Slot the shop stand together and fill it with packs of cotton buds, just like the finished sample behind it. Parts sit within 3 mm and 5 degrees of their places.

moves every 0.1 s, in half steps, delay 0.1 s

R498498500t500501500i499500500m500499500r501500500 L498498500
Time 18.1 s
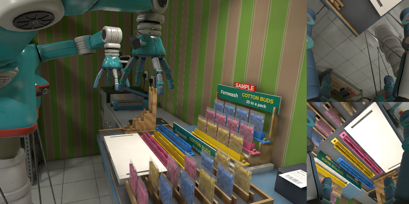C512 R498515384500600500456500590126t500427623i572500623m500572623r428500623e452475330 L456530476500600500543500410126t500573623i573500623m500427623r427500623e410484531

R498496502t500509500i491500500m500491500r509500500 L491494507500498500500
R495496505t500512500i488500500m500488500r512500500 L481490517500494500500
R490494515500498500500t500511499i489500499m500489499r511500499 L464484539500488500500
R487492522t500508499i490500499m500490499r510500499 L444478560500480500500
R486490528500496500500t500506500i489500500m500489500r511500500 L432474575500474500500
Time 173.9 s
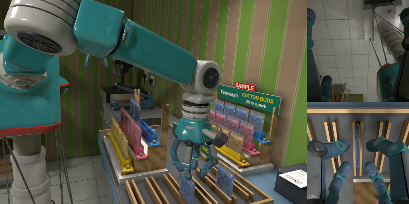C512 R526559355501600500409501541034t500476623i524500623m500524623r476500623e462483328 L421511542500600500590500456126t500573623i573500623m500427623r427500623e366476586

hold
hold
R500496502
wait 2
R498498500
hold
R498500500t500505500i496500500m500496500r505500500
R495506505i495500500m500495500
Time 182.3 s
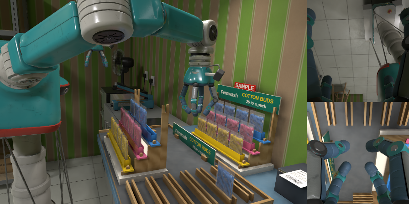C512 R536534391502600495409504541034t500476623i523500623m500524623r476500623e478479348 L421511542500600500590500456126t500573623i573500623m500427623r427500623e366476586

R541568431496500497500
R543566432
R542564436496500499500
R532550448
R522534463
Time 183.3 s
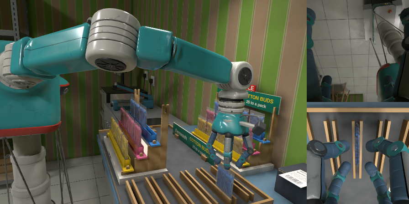C512 R551559368503600492409506541034t500476623i523500623m500524623r476500623e482491349 L421511542500600500590500456126t500573623i573500623m500427623r427500623e366476586

R497506504t500503500i496500500m500497500r504500500
R495516509500500498500t500504500m500496500
R497524508t500504500i495500500r505500500
R498526502t500504500i495500500m500496500r505500500e505502507
R498524500t500504500i495500500m500496500r505500500e507506507
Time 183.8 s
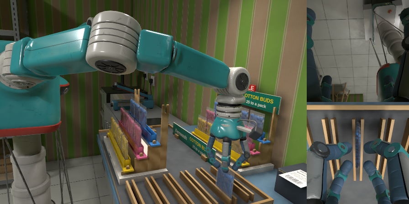C512 R550563369504600492409507541026t500480623i519500623m500520623r481500623e482492349 L421511542500600500590500456126t500573623i573500623m500427623r427500623e366476586

R500518500t500504500i495500500m500496500r505500500
R498510498t500504500i495500500m500496500r505500500
Rt500504500i495500500m500496500r505500500
Rt500504500i495500500m500496500r505500500
Rt500499500i500500499m500496500r501500499
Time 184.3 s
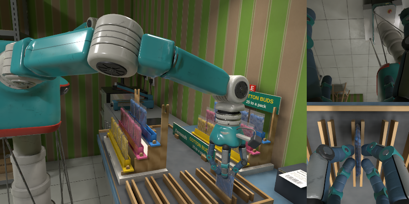C512 R550567369504600492409507541016t500486623i514500624m500515623r486500624e483493349 L421511542500600500590500456126t500573623i573500623m500427623r427500623e366476586

Rt500501499i496500498m500498499r503500498
Rt500505498i491500496m500494497r508500496
R498494500t500506498
R498488500i493500497
R500472500
R498454500
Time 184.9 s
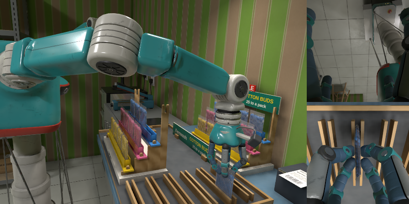C512 R550566369504600492409507541012t500487623i512500623m500513623r488500623e483493349 L421511542500600500590500456126t500573623i573500623m500427623r427500623e366476586

R490432500498500500500
R475418504
R446422508
R417434514
R405442516
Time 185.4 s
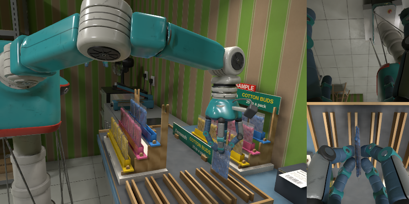C512 R542547370504600491409508541012t500487623i512500623m500513623r488500623e474483341 L421511542500600500590500456126t500573623i573500623m500427623r427500623e366476586

R404444518
R404444520
R402444520
R404446522
R408448533
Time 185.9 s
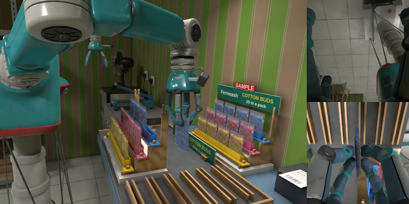C512 R516532375505599491409508541012t500487623i512500623m500513623r488500623e460478329 L421511542500600500590500456126t500573623i573500623m500427623r427500623e366476586

R425460557
R445474581
R469486598e547476550
R485498599
R493512574
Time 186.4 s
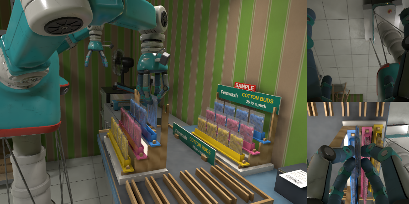C512 R501525395505599491409508541012t500487623i512500623m500513623r488500623e467474337 L421511542500600500590500456126t500573623i573500623m500427623r427500623e366476586

R496524540
R498518514
Rt500504498i493499497r506499498
hold
hold
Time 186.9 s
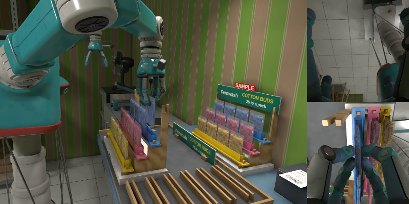C512 R501529403504600491409507541012t500487623i512500623m500513623r488500623e471474341 L421511542500600500590500456126t500573623i573500623m500427623r427500623e366476586

R498512498500500502500
R498524500498500502500
R498526500
R498520500
R498518498
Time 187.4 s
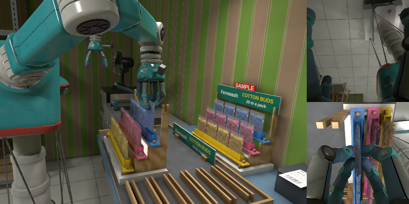C512 R500534403503599490409507541012t500487623i512500623m500513623r488500623e472475342 L421511542500600500590500456126t500573623i573500623m500427623r427500623e366476586

R498518498
R498518500
R498516500
R498508500
hold
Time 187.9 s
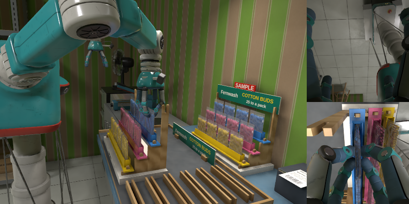C512 R500539403503599490409507541012t500487623i512500623m500513623r488500623e472477342 L421511542500600500590500456126t500573623i573500623m500427623r427500623e366476586

hold
R500502498t500503498i495499498m500496498r504499498
R500504498t500501499i498500499m500499499r502500499
Rt500499500i501500500m500501500r499500500
Rt500498500i502500500m500502500r498500500
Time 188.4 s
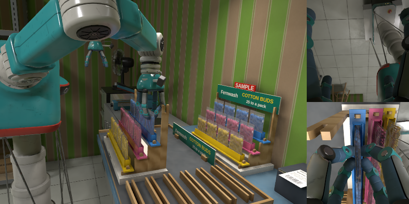C512 R501540403504599490409507541015t500486623i513500624m500514623r487500624e473477342 L421511542500600500590500456126t500573623i573500623m500427623r427500623e366476586

Rt500497500i503500500m500503500r497500500
R498494500t500496500i504500500m500505500r495500500
R498476500t500491500i510500499m500509500r489500499
R500454500t500494500i508500499m500506500r491500499
R502430500i506500500r495500500
R509420507
R529444533502500500500e517478535
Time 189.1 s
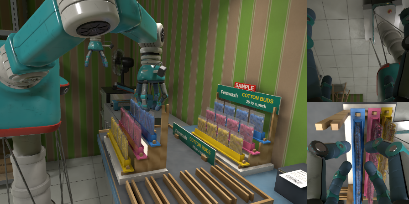C512 R501529403504599491409507541031t500478623i522500623m500522623r477500623e472474342 L421511542500600500590500456126t500573623i573500623m500427623r427500623e366476586

R552480556
R565516568502500500500
R565544568504500501500
R560562562506500501500
R556570557
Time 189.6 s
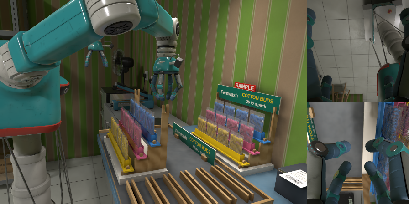C512 R516531419502600493409505541031t500478623i523500623m500523623r477500623e483476360 L421511542500600500590500456126t500573623i573500623m500427623r427500623e366476586

R554572557504500501500
R556572559504500501500
R554570557504500499500
R554570557504500499500
R554568557506500499500
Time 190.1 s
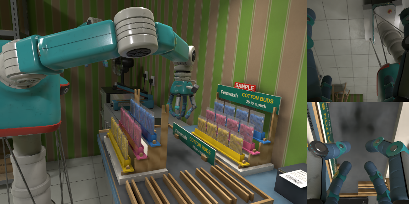C512 R531551435501600497409502541031t500478623i523500623m500523623r477500623e492488379 L421511542500600500590500456126t500573623i573500623m500427623r427500623e366476586

R551564554
R540552542504500499500
R528534528
R514516514
hold
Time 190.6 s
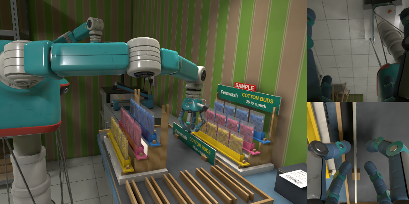C512 R542565446501600500409501541031t500478623i523500623m500523623r477500623e493499394 L421511542500600500590500456126t500573623i573500623m500427623r427500623e366476586

hold
hold
hold
hold
R498512500500500502500t500504500i495500500m500496500r505500500
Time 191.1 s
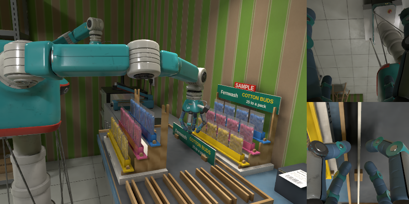C512 R543566447501600500409501541031t500478623i523500623m500523623r477500623e493499395 L421511542500600500590500456126t500573623i573500623m500427623r427500623e366476586

R496528499
R496534499t500504500i495500500r505500500
R498530500t500504501i495500500m500496501r505500500
R498518500t500504501i495500500m500496501r505500500
Rt500505500i494500500m500495500r506500500
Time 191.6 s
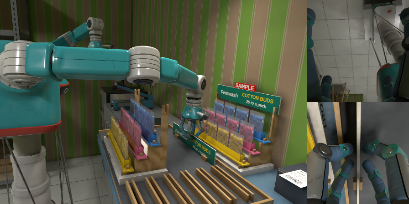C512 R542574447500600500409500541020t500484624i516500623m500518624r484500623e493504396 L421511542500600500590500456126t500573623i573500623m500427623r427500623e366476586

Rt500506500i494500500m500494500r506500500
Rt500506500i494500500m500494500r506500500
Rt500506500i494500500m500494500r506500500
Rt500506499i499500499m500494499r506500499
Rt500503498i496500498m500497498r504500498
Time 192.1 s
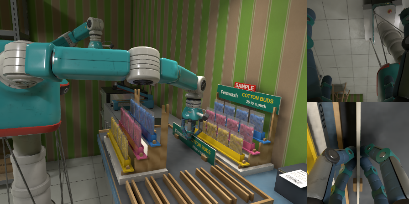C512 R542574447500600500409500541007t500491624i511500624m500511624r490500625e493504396 L421511542500600500590500456126t500573623i573500623m500427623r427500623e366476586

Rt500506496i489500494m500491495r509500494
Rt500510494i483500491m500485491r515500491
Rt500512493i481500489m500483490r517500489
R498494498
R498488498
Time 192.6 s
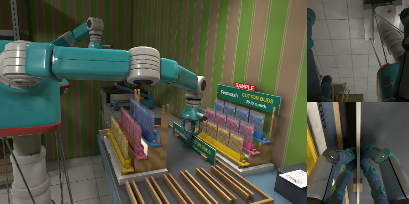C512 R542574447500600500409500541004t500492623i509500623m500509623r492500623e493504396 L421511542500600500590500456126t500573623i573500623m500427623r427500623e366476586

R498470500502502500500i483500490
R496450499
R483428493500500500500e497450477
R468412487
R452408481
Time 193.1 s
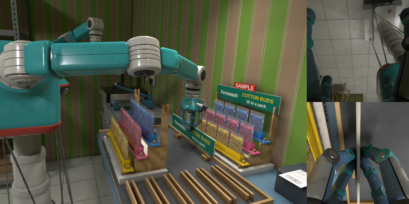C512 R539559446500600500409500542004t500492623i509500623m500509623r492500623e493494390 L421511542500600500590500456126t500573623i573500623m500427623r427500623e366476586

R441408477
R435408476
R435408476
R435408476
R437410476
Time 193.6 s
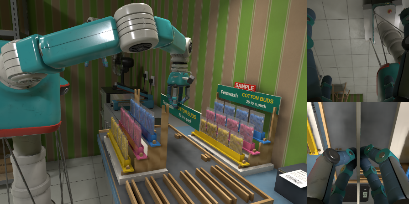C512 R522535440501600500409500541004t500492623i509500623m500509623r492500623e488478375 L421511542500600500590500456126t500573623i573500623m500427623r427500623e366476586

R437410476
R433414474498500500500
R425424473
R424442470
R441474477
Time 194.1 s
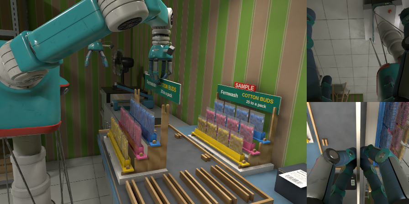C512 R503514432501600500409501541004t500492623i509500623m500509623r492500623e481468364 L421511542500600500590500456126t500573623i573500623m500427623r427500623e366476586

R464502486
R482506495
hold
R498498500
hold
hold
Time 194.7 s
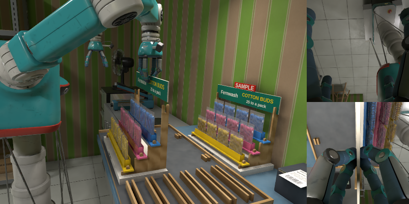C512 R498515431501600500409501541004t500492623i509500623m500509623r492500623e480468361 L421511542500600500590500456126t500573623i573500623m500427623r427500623e366476586

R500502498e498496500
R498506498500500502500e498496498
R499508496
R498508498
R498508500
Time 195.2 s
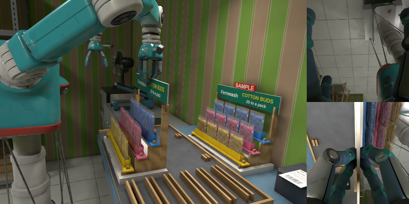C512 R498517430500600499409500541004t500492623i509500623m500509623r492500623e480468361 L421511542500600500590500456126t500573623i573500623m500427623r427500623e366476586

R498506500
R498506498
R498508498
R498508500
R498506500
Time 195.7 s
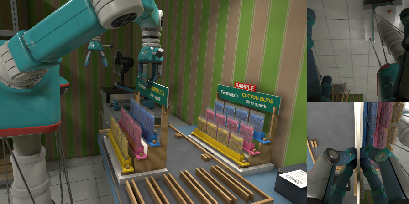C512 R498520430500600499409500541004t500492623i509500623m500509623r492500623e480469360 L421511542500600500590500456126t500573623i573500623m500427623r427500623e366476586

R498506500i483499489m501485491r516499491
R498506500
R498508500
R498508500
R498506498
